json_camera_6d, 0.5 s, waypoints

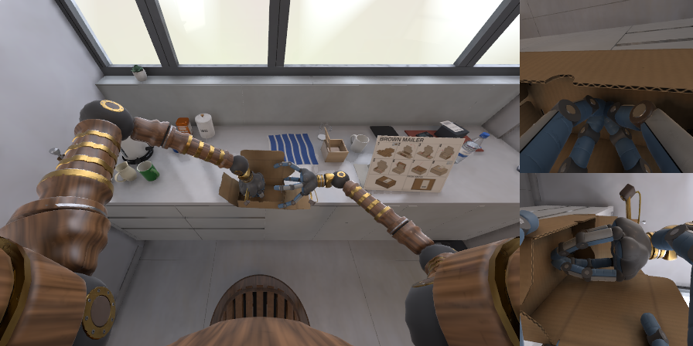R 92 53 846, -98 8 16, -10 -99 -13, 178, tips 0 -112 175, 84 0 179, 0 85 179, -116 5 175. L -5 112 938, 29 51 81, -75 65 -14, 0, tips 0 6 178, 11 -1 180, 2 -11 181, -9 -3 179. Base. Head 0 52. Camera 827, 0 -62 -78
{"right": {"position": [0.092, 0.053, 0.846], "rotation": [-0.146, 0.144, -0.979, -0.097, -0.987, -0.131], "gripper": 0.178, "thumb": [0.000, -0.112, 0.175], "index": [0.084, 0.000, 0.179], "middle": [0.000, 0.085, 0.179], "ring": [-0.116, 0.005, 0.175]}, "left": {"position": [-0.005, 0.112, 0.938], "rotation": [0.598, 0.565, -0.569, -0.747, 0.649, -0.142], "gripper": 0.000, "thumb": [0.000, 0.006, 0.178], "index": [0.011, -0.001, 0.180], "middle": [0.002, -0.011, 0.181], "ring": [-0.009, -0.003, 0.179]}, "base": [0.000, 0.000, 0.000], "head": [-0.001, 0.900]}

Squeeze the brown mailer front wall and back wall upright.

{"right": {"position": [0.096, 0.056, 0.851], "rotation": [-0.144, 0.150, -0.978, -0.097, -0.986, -0.137], "gripper": 0.156, "thumb": [0.000, -0.089, 0.184], "index": [0.082, 0.000, 0.179], "middle": [0.000, 0.083, 0.179], "ring": [-0.084, 0.002, 0.185]}, "left": {"position": [-0.004, 0.119, 0.947], "rotation": [0.597, 0.559, -0.575, -0.747, 0.649, -0.145], "gripper": 0.000, "thumb": [0.000, -0.019, 0.160], "index": [-0.028, 0.000, 0.150], "middle": [0.000, 0.031, 0.148], "ring": [0.029, -0.001, 0.149]}, "base": [0.000, 0.000, -0.001], "head": [-0.001, 0.900]}
